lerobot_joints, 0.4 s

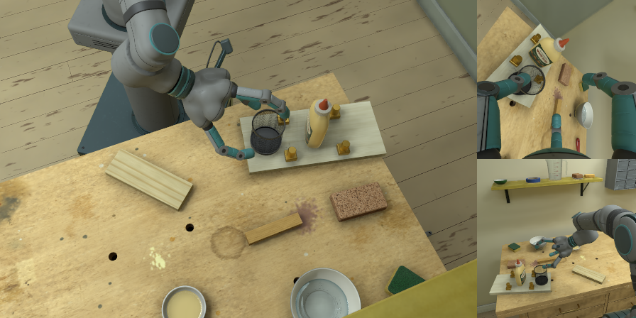R joints 57 -29 55 87 62 56 -36, 444 -332 178, 81 9 -58, 38 -83 41, 113, tips 0 -67 179, 57 33 179, -58 33 179. Camera 492 -785 1003, -8 40 -91, 97 25 2
{"j1.pos": 56.9, "j2.pos": -29.2, "j3.pos": 55.4, "j4.pos": 87.0, "j5.pos": 62.2, "j6.pos": 55.6, "j7.pos": -35.6, "grip.pos": 61, "thumb_x.pos": 0.0, "thumb_y.pos": -66.6, "thumb_z.pos": 178.8, "index_x.pos": 57.1, "index_y.pos": 33.1, "index_z.pos": 178.8, "middle_x.pos": -57.8, "middle_y.pos": 33.3, "middle_z.pos": 179.2}

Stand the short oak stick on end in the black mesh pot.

{"j1.pos": 63.3, "j2.pos": -10.2, "j3.pos": 53.6, "j4.pos": 68.1, "j5.pos": 60.1, "j6.pos": 66.9, "j7.pos": -42.2, "grip.pos": 61, "thumb_x.pos": 0.0, "thumb_y.pos": -66.7, "thumb_z.pos": 178.7, "index_x.pos": 56.5, "index_y.pos": 32.7, "index_z.pos": 178.3, "middle_x.pos": -57.8, "middle_y.pos": 33.2, "middle_z.pos": 179.2}
